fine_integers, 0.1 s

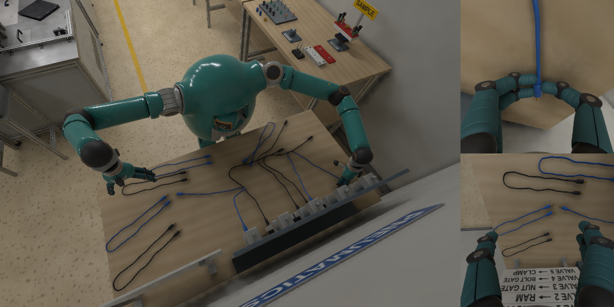R 315 -464 256, 0 0 -100, 0 100 0, 126, tips 0 -75 146, 12 74 147, -12 74 147. L 582 423 2, 15 7 -99, -43 90 0, 6, tips 0 13 129, 12 -8 130, -12 -11 131. Base. Camera 680 -256 974, -42 20 -88, 40 92 2
31457,-46436,25560,-6,31406,-4,12610,0,-7490,14558,1151,7364,14674,-1152,7364,14674,58165,42297,230,-6577,29047,583,578,0,1332,12944,1151,-835,13019,-1152,-1076,13083,0,0,0

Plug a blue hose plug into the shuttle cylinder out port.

31473,-46427,25557,-6,31408,-4,12610,0,-7487,14560,1151,7360,14675,-1151,7360,14675,58165,42296,1230,-6574,29056,580,0,0,-93,12047,1152,199,12378,-1151,249,12367,-3,-2,-1
